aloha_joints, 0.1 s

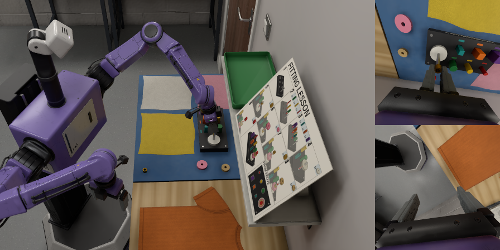R joints 152 58 52 120 88 111 -74, 390 -230 251, -1 0 -100, 100 0 -1, 94. L joints 136 45 33 98 -56 -71 83, 573 320 119, 25 11 -96, -42 91 0, 17. Torso joints 655. Base. Camera 851 -734 1367, -24 61 -75, 93 38 2
[2.376, 0.786, 0.583, 1.715, -0.974, -1.238, 1.446, 0.19, 2.661, 1.006, 0.901, 2.101, 1.539, 1.945, -1.292, 1.00, 0.655, 0.000, 0.000, 0.000]

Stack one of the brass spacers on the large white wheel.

[2.366, 0.781, 0.583, 1.708, -0.978, -1.229, 1.444, 0.00, 2.661, 1.006, 0.901, 2.101, 1.539, 1.945, -1.293, 1.00, 0.655, 0.000, 0.000, 0.000]
